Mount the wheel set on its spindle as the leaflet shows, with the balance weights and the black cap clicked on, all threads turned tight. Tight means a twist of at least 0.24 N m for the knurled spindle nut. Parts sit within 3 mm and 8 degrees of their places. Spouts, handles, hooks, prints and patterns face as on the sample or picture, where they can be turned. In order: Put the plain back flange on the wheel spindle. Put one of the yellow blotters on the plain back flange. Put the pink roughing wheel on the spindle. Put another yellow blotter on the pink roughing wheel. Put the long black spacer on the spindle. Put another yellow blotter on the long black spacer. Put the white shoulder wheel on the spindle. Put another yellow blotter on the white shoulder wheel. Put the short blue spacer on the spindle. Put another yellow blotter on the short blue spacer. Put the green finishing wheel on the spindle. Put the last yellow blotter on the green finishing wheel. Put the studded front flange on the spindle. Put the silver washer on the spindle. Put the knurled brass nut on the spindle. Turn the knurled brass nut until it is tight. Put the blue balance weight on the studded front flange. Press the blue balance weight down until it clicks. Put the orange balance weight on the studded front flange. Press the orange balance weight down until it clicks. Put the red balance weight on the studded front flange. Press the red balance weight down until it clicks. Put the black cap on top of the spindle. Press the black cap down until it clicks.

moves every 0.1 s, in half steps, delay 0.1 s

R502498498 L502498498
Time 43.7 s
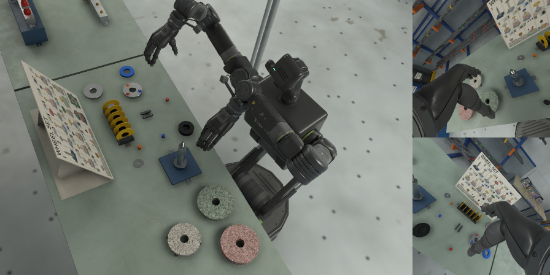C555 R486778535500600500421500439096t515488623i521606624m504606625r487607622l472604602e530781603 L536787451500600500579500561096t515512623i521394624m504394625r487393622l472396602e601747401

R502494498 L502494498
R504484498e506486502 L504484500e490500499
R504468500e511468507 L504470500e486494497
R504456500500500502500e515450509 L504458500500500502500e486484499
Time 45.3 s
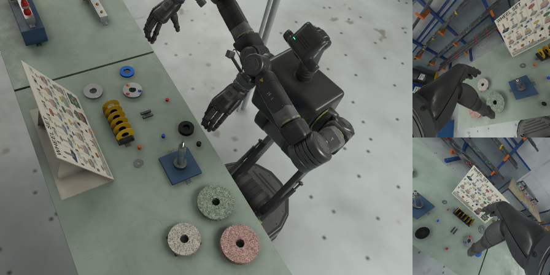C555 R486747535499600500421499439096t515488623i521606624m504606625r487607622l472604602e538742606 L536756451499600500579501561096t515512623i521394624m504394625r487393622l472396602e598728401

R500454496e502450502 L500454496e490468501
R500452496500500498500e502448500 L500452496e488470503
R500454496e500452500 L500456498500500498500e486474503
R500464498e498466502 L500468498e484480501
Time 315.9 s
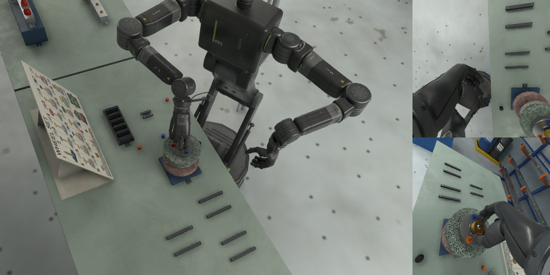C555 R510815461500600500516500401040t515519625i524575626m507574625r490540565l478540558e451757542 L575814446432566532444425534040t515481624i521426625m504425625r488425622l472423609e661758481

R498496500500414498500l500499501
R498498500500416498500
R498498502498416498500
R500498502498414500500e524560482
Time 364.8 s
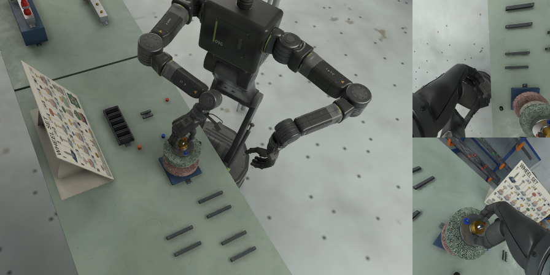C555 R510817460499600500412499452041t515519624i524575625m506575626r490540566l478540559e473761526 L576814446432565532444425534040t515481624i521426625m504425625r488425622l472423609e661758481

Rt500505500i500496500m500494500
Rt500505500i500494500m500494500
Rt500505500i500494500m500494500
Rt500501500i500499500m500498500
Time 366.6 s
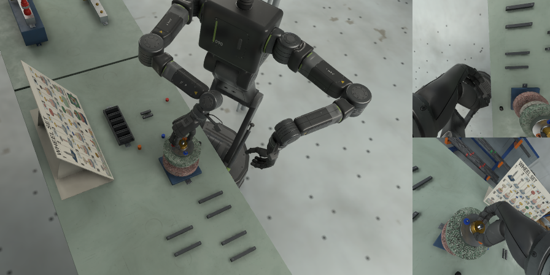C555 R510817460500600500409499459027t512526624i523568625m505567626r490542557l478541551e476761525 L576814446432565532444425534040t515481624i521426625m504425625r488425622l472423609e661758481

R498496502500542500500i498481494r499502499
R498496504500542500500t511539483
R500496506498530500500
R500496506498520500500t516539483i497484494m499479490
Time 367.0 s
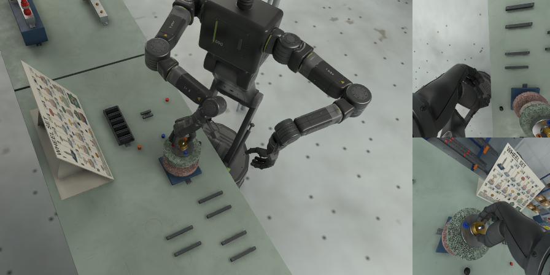C555 R510817460500600500401500484025t506526623i525565625m506568626r490543555l478542551e482764522 L576814446432565533444425534040t515481624i521426625m504425625r488425622l472423609e661758481

R500496506500522500500e523496492
R498496504500532500500t519539483
R500496504500528500500
Rt520539483i495483494m501480492
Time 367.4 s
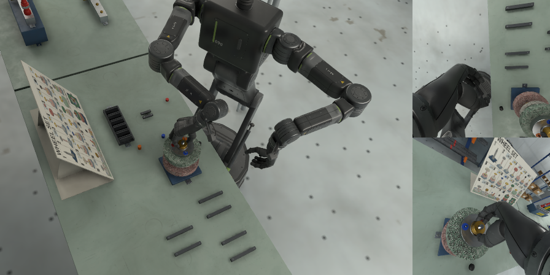C555 R510817460499600500400499500024t506527623i526565625m504566625r490543555l478542551e485764521 L576814447432566532444425534040t515481624i521426625m504425625r488425622l472423609e661759481

hold
Rt521539482i495482493
hold
Rt522539482i496481493m499481491
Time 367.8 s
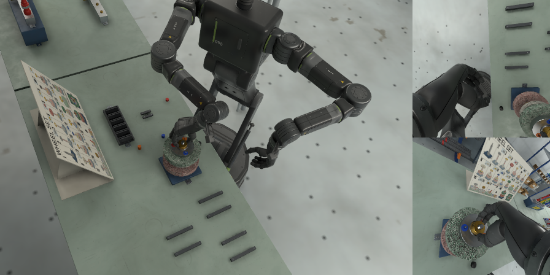C555 R510817460499600500400499502024t506527623i525566625m505566625r490543555l478542551e486764521 L575814446432566532444425534040t515481624i521426625m504425625r488425622l472423609e661759481

hold
Rt523540482
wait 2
Rt515523493i497489497m501489496
Rt501502500i500499500m500499500
Rt500499500i500501500m500501500
R500496500t501499500i500502500m499501500
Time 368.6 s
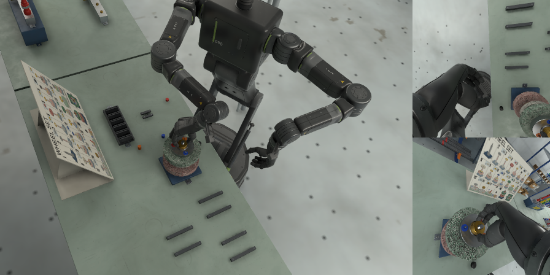C555 R509817460499600500400499503027t504525623i525567625m504567626r490543555l478542551e486764521 L576814446432565532444425534040t515481624i521426625m504425625r488425622l472423609e661759481

Rt502499500i500502500m500502500
Rt502498500i500503500m500502500
Rt505492500i500508500m501508499r500499502l500499501
Rt508492500i499506500m502508499r500498506l501498505
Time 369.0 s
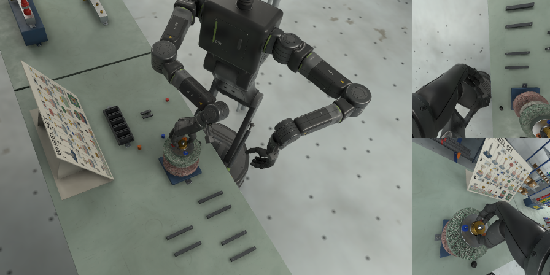C555 R510817460499600500400499503035t507521623i525572625m504571625r490543556l478541551e486764521 L576814446432565532444425534040t515481624i521426625m504425625r488425622l472423609e661759481

Rt507496501i499503500m502505500r500499504l500499504
Rt504500501m501500500r500497504l500499503
R500496504t502502500r500498504l500500502
R500492504t501502500
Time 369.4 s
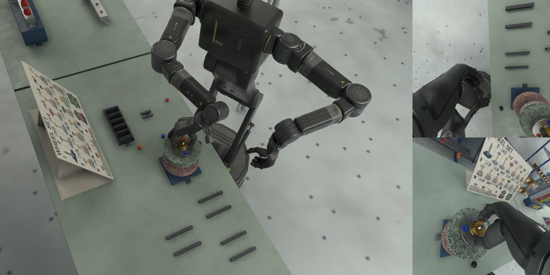C555 R510817460499600500400499503043t514518624i524575625m506575625r490540562l478540556e486764521 L576814446432565532444425534040t515481624i521426625m504425625r488425622l472423609e661759481

R498482504t501501500l501500502
R498470502r500500502e504470496
R498462502l500500502e504460496
R500462504r500501502l500500502e504462496
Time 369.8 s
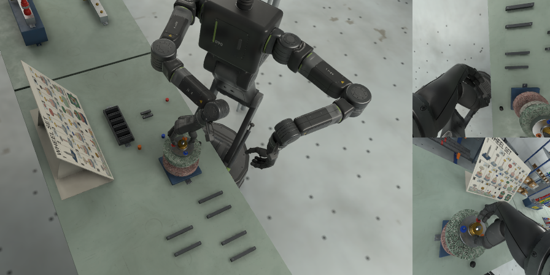C555 R509812460499600500400499503042t515519624i524575625m506575625r490539565l478540558e486759521 L575814446432566532444425534040t515481624i521426625m504425625r488425622l472423609e661759481

R500470504e504482500
R500482504
hold
hold
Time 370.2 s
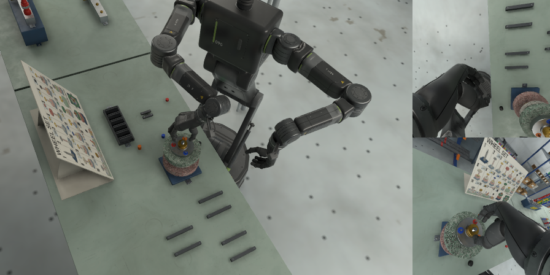C555 R509808460499600500400499503042t515518624i524575625m506575625r490540566l478540559e486756521 L576814446432565532444425534040t515481624i521426625m504425625r488425622l472423609e661759481

hold
R493498515500492500500t500502500i500498500m500498500
R485498531500482500500t500505500i500495500m500496500
R474498548500474500500m500496500
R467500559500466500500t500504500i500495500m500496500e425478534
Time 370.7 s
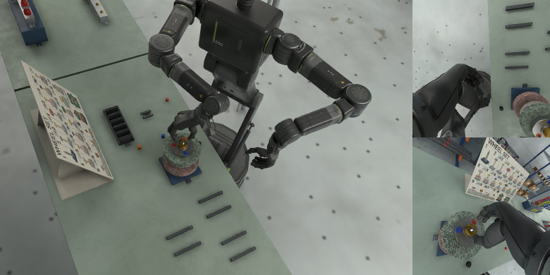C555 R508808463499600500400499496036t515521624i524571625m506572625r490540566l478540559e478756524 L576814446432565532444425534040t515481624i521426625m504425625r488425622l472423609e661759481

R464508567500462500500t500504500m500496500e420458544
R464520569500460500500t501502500i499499500m500499500r500500499e422452550
R464538571500460498500t501507498i499497499m500497499r500500497l501500498e428476550
R464554571502460498500t500501500i500499500m501500500r500499500l501499500
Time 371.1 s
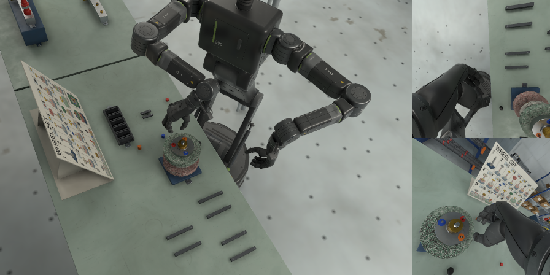C555 R501811476499600499405499470028t515525624i523568625m506569625r490540566l478540559e462749533 L575814446432565532444425534040t515481624i521426625m504425625r488425622l472423609e661758481

R466576569502460500500t500503500i500498500m500498500r500500499
R467588565500462500500t500506499i500497500m500497500r500501498l500500498
R469598562500464500500t500499500i500501500m500500501r500500501l500500501
R469600558500466500500m500501501r500500502
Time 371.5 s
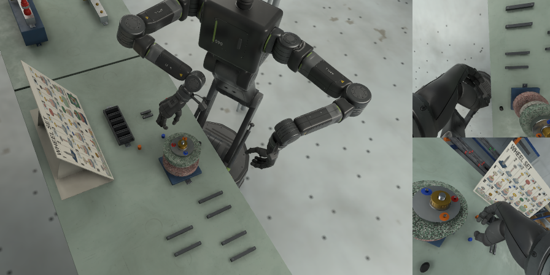C555 R494827488500600499416499446019t515531623i523565625m506566625r490541564l479539558e450756543 L576814446432565532444425534040t515481624i521426625m504425625r488425622l472423609e661758481

R476596548500472500500
R483586537500480500500t500498501
R490568521500490500500
R495550510500496500500
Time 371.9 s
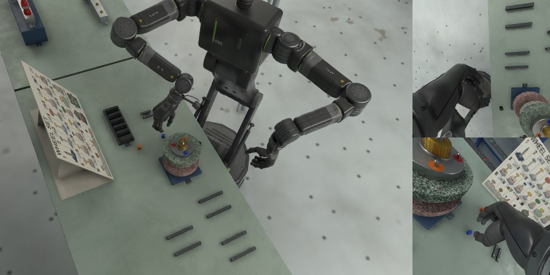C555 R490845497500600500427500432026t515527624i524567625m506567626r490540566l479539560e445766550 L575814446432566532444425534040t515481624i521426625m504425625r488425622l472423609e661758481

R498524504
hold
R498498502
hold
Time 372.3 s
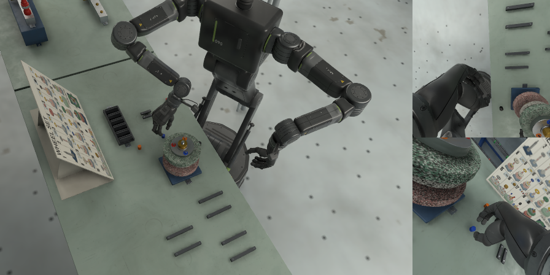C555 R490850497500600500427500432026t515526625i524568625m506567626r490540566l479539560e446768550 L576814446432565532444425534040t515481624i521426625m504425625r488425622l472423609e661758481

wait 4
R500498502
hold
hold
R502512502500498500500
R502526500
R502534502e509518493
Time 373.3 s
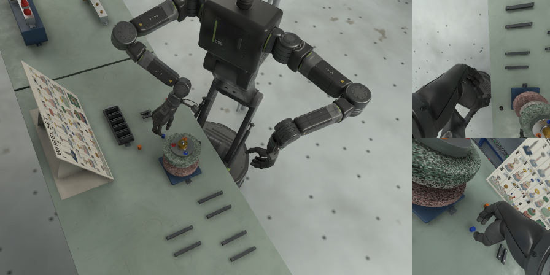C555 R490852497500600500427500431026t515526625i524568625m506567626r490540566l479539560e446770549 L576814446432565532444425534040t515481624i521426625m504425625r488425622l472423609e661758481

R502530502e509516493
R500526502e506512495
R500522502
R498514504
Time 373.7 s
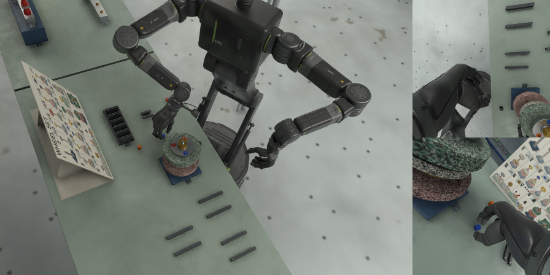C555 R490858497500600500428500431026t515526625i524568625m506567626r490540566l479539560e448773548 L576814446432565532444425534040t515481624i521426625m504425625r488425622l472423609e661758481

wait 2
R500498502
hold
Rt500506500i500496501m500494500
hold
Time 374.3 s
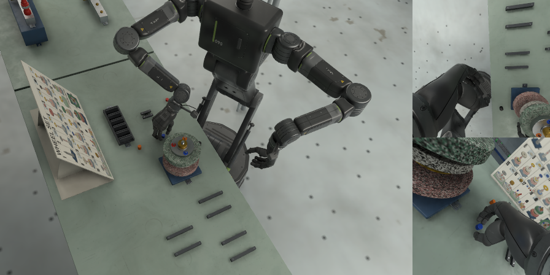C555 R490859497500600500428500431026t515527625i524567625m506567626r490540566l479539560e448773548 L576814446432565532444425534040t515481624i521426625m504425625r488425622l472423609e661758481

Rt500505500i500495500m500494500
Rt500505500i500493500m500494500
Rt500505500i500493500m500494500
Rt500505500i500493500m500494500
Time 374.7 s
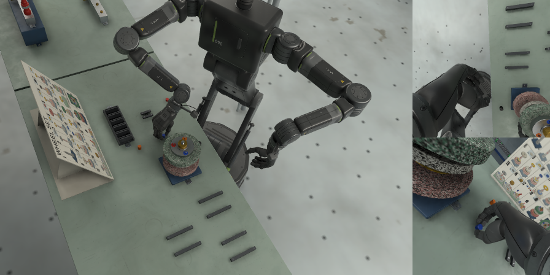C555 R490859497500600500428500431012t515533625i524560626m506559626r490540566l479539560e448773548 L576814446432565532444425534040t515481624i521426625m504425625r488425622l472423609e661758481

Rt500500499i500493499m500499499
Rt500506498i500497499m500497498
Rt501511496i499497498m500495497r500500498l500501498
Rt501513497r500500497l501500497
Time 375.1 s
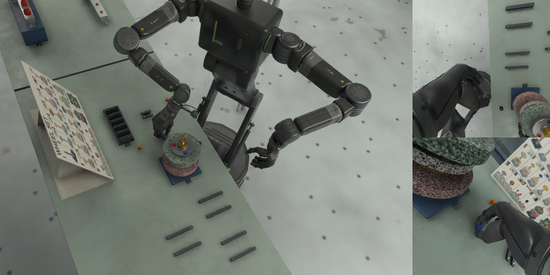C555 R490859497500600500428500431009t515533625i524556626m506558626r490540566l479539560e448773548 L576814446432565532444425534040t515481624i521426625m504425625r488425622l472423609e661758481

Rt501511497i499496498r500500497l501500497
Rr500500497l501500497
Rm499494498r500500497
hold
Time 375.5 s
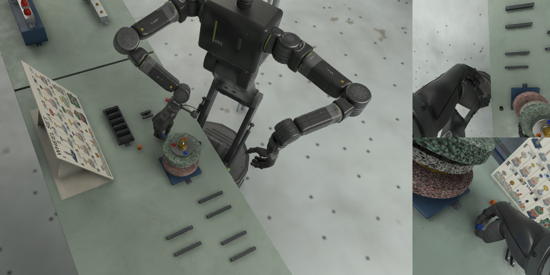C555 R490859497500600500428500431008t515535625i524557625m507558626r490540562l479539556e448773548 L576814446432565532444425534040t515481624i521426625m504425625r488425622l472423609e661758481

Rr500500497l500500498
R500494502
R500474502r500501497l500501498
R500452502
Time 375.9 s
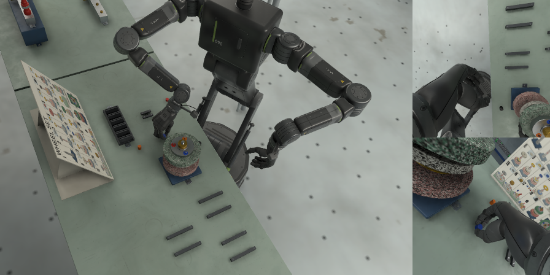C555 R490859497500600500428500431008t515535625i524557625m506558626r490540559l479539554e447772549 L576814446432565532444425534040t515481624i521426625m504425625r488425622l472423609e661758481

R502430496e492458499
R507418489500498500500r500501499l500501499e494448496
R514404473500496500500e503438486
R521398460500496500500e510436481
